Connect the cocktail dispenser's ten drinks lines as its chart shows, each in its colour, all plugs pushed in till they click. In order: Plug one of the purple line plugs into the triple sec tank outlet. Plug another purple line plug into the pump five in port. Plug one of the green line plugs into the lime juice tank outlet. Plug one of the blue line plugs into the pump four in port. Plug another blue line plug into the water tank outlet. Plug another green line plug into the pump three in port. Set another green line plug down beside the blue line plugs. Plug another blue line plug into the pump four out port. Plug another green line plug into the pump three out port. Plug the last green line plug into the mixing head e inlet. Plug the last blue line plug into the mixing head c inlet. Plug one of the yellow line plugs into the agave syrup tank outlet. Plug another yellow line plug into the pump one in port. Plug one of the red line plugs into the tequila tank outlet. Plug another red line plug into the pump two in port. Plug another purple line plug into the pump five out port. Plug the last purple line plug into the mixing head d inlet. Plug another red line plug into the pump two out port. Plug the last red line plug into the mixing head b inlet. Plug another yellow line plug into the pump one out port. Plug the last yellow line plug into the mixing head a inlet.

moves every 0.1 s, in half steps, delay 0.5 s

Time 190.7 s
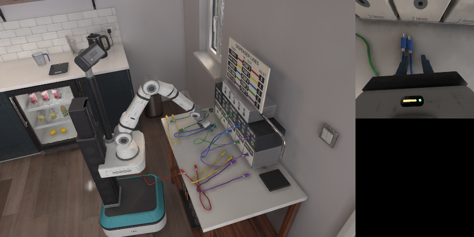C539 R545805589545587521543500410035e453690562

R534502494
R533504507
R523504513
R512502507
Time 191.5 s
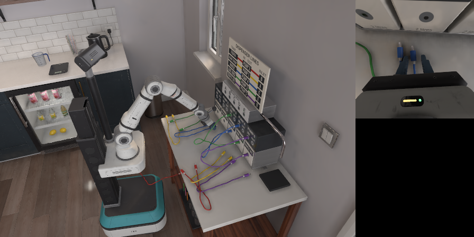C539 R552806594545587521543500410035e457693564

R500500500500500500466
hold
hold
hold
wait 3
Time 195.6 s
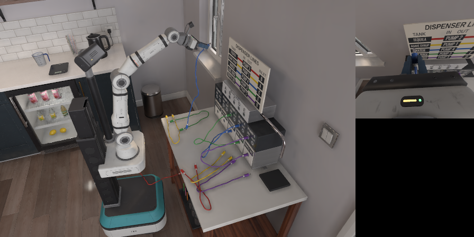C539 R537651600584545531534500406015e413674554

R485592466492510518500
R488590456493514517500
R489588450494514515500
R493586440496510511500
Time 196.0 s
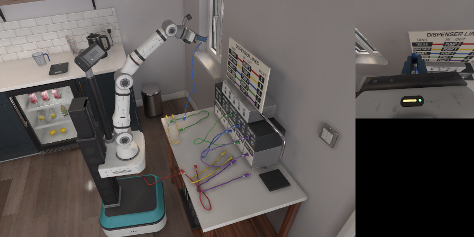C539 R534645598581546536540500408015e418675555

R497582429497508510500
R502580420497506510500
R506580418497504510500
R505580415498504508500
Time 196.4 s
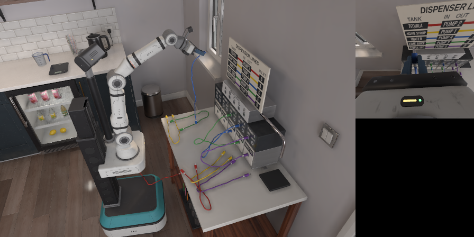C539 R531663591577557528534500406015e408674552

R505578415499502506500
R505578415497502505500
R508578414497500505500
R509578415497500505500
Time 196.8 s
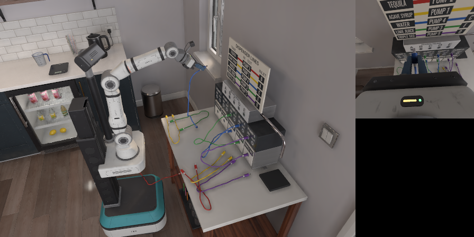C539 R531679577574563523529500404015e401673549

R511580416498502508500
R515584418497502510500
R521586424497502510500
R533590431496500511500
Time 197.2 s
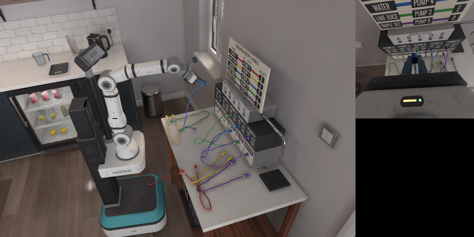C539 R532695560572566521528500404015e398673549

R543590442495500513500
R556590454494500515500
R564590465495502516500
R571588474495502516500
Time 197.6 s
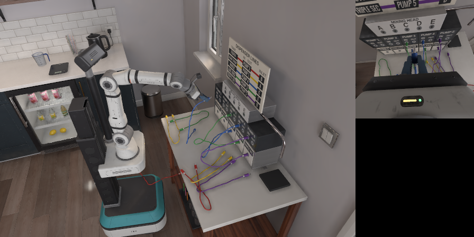C539 R534712543569570520528500404015e401673549

R573586477495500516500
R576584484495500516500
R579582490494500515500
R582578498495500513500
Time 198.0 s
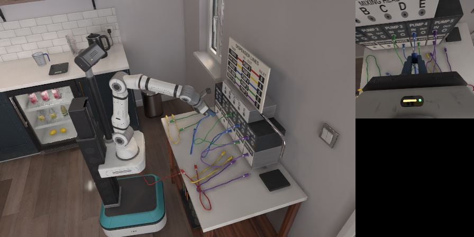C539 R543730532562577518528500404015e415675545

R580570505496500511500
R572554507
R560536512
R534518508500500500500
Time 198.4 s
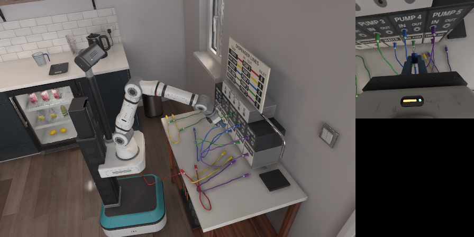C539 R558747528553584516528501404015e436680541

R514506504
R502500501
hold
hold
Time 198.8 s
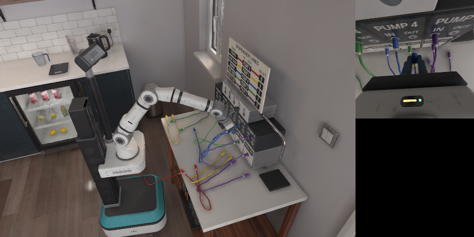C539 R574760529546588514528500404015e455691539

hold
hold
R507494504
R514492508
R516496509
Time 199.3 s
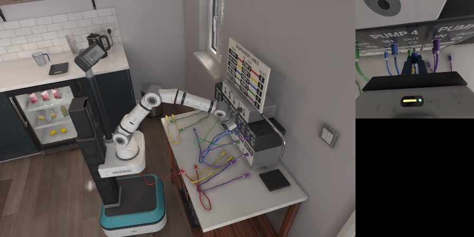C539 R577762530546588514528500404015e460694539

R514504508
R513506505
R514504504
R516500505
R521500508500500500500
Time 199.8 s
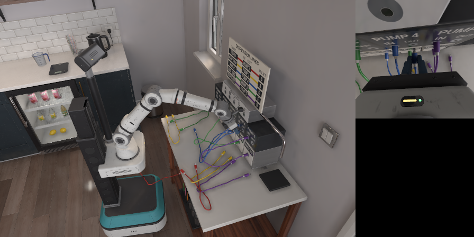C539 R578761530546587514528500404015e461695539

R526500508
R526500508
R526500508
R515500506
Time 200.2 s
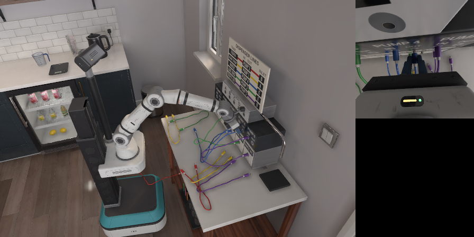C539 R581762531546588513527500404015e463697539

R507500504
R499500502
R497500501
hold
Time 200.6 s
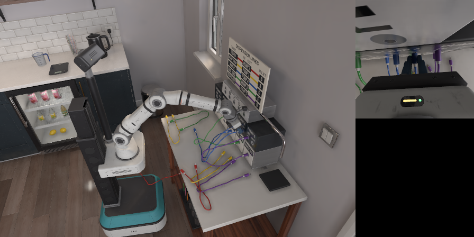C539 R584762532545588513528500404015e466700539

hold
hold
hold
hold
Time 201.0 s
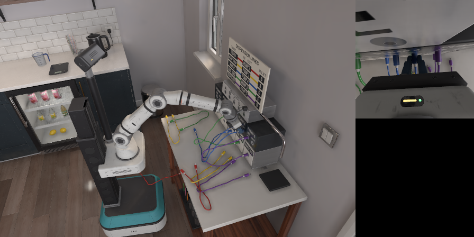C539 R584762532546588513527500404015e466699539

R497498501500500500513
hold
hold
hold
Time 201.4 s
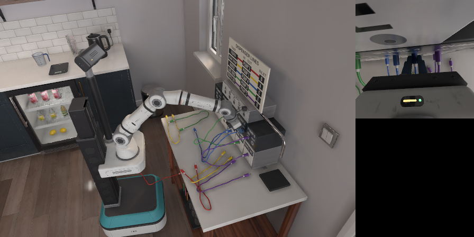C539 R584762532547588513527500404015e465699539

hold
hold
R493486496
R481458493
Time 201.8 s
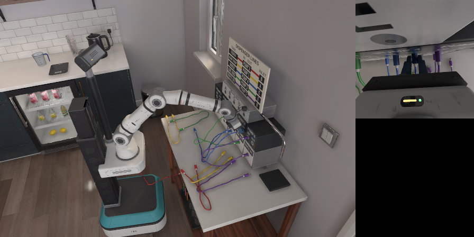C539 R584762532547588513527500404021e465699539

R460442505500488500500
R439454530500466500500
R427484555500446500500
R425506570500434500500
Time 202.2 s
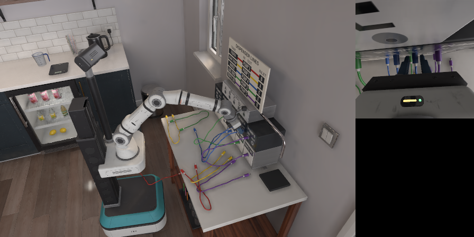C539 R583761532547588513527500404028e465699539

R424518576502430501500
R427524575502428501500
R427524575502428501500
R425524574500428500500
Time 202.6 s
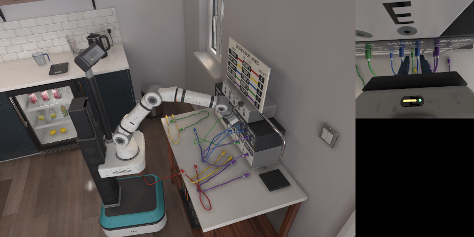C539 R576753534545587518536500407028e459693539

R425526574502428501500
R423528573502428501500
R424530572502428501500
R422532571500430500500
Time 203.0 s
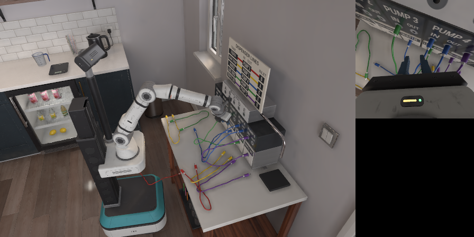C539 R562756548533587536574500433028e452689541

R424532567499430502500
R425534566501430503500
R425534566502428501500
R424534565502430501500
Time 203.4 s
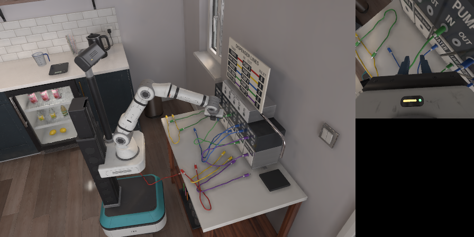C539 R547761563512587548597500476028e450687544

R424532565500430500500
R425534563499430502500
R427534562499430502500
R428534560502430501500
